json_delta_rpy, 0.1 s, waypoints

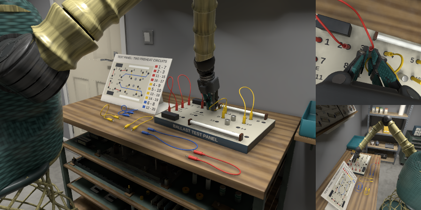R 816 -242 71, 36 0 -93, 2 -100 0, 11. Base. Camera -119 -817 441, 67 67 -33, 70 -71 -2

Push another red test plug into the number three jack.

{"arm": {"position": {"x": 0.0, "y": -0.5, "z": -5.1}, "rotation": {"roll": 0.0, "pitch": 0.7, "yaw": 0.5}, "grip": 0.00}, "base": {"forward": 0.0, "left": 0.0, "turn_left": -0.1}}
